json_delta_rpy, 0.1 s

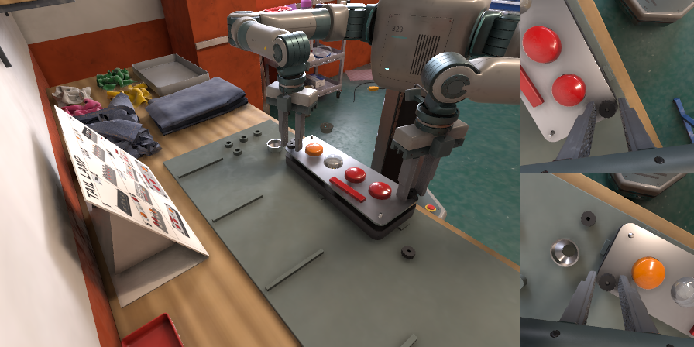R 619 -133 76, 0 0 -100, -4 100 0, 36. L 630 200 76, 0 0 -100, -83 56 0, 36. Base. Camera 1211 284 546, -58 -53 -62, -64 77 -7

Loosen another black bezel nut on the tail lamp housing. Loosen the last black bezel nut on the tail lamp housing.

{"right": {"position": {"x": -0.1, "y": -0.2, "z": -0.5}, "rotation": {"roll": 0.0, "pitch": 0.0, "yaw": -12.0}}, "left": {"position": {"x": -0.4, "y": -0.1, "z": -0.7}, "rotation": {"roll": 0.0, "pitch": 0.0, "yaw": -12.0}}}
